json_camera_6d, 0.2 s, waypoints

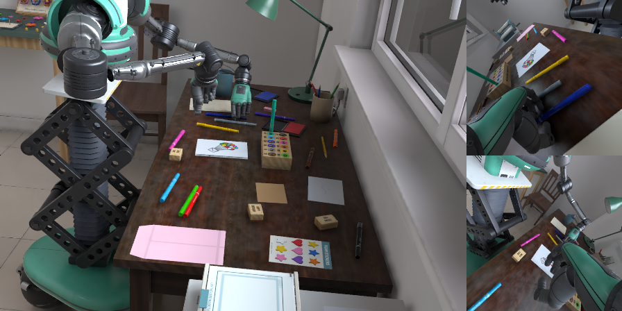R -107 -124 1538, -8 90 44, -13 -44 89, 14, tips 18 26 106, 17 67 108, 6 44 74, -10 40 66, -21 39 60. L 6 -136 2040, -8 89 45, 8 -45 89, 14, tips 17 -26 106, 17 -67 107, 6 -43 74, -10 -40 66, -22 -39 60. Base. Camera 780, 8 -89 -44
{"right": {"position": [-0.107, -0.124, 1.538], "rotation": [-0.989, -0.015, -0.150, -0.128, -0.445, 0.887], "gripper": 0.014, "thumb": [0.018, 0.026, 0.106], "index": [0.017, 0.067, 0.108], "middle": [0.006, 0.044, 0.074], "ring": [-0.010, 0.040, 0.066], "little": [-0.021, 0.039, 0.060]}, "left": {"position": [0.006, -0.136, 2.040], "rotation": [-0.994, -0.106, 0.031, 0.076, -0.449, 0.890], "gripper": 0.014, "thumb": [0.017, -0.026, 0.106], "index": [0.017, -0.067, 0.107], "middle": [0.006, -0.043, 0.074], "ring": [-0.010, -0.040, 0.066], "little": [-0.022, -0.039, 0.060]}, "base": [0.000, 0.000, 0.000]}

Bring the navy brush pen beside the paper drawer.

{"right": {"position": [-0.106, -0.124, 1.538], "rotation": [-0.989, -0.015, -0.150, -0.128, -0.445, 0.887], "gripper": 0.014, "thumb": [0.017, 0.026, 0.106], "index": [0.017, 0.067, 0.108], "middle": [0.006, 0.043, 0.074], "ring": [-0.010, 0.040, 0.066], "little": [-0.021, 0.039, 0.060]}, "left": {"position": [0.006, -0.135, 2.041], "rotation": [-0.994, -0.106, 0.031, 0.076, -0.452, 0.889], "gripper": 0.011, "thumb": [0.017, -0.028, 0.106], "index": [0.017, -0.066, 0.108], "middle": [0.006, -0.044, 0.074], "ring": [-0.010, -0.040, 0.066], "little": [-0.022, -0.039, 0.060]}, "base": [0.000, 0.000, 0.000]}
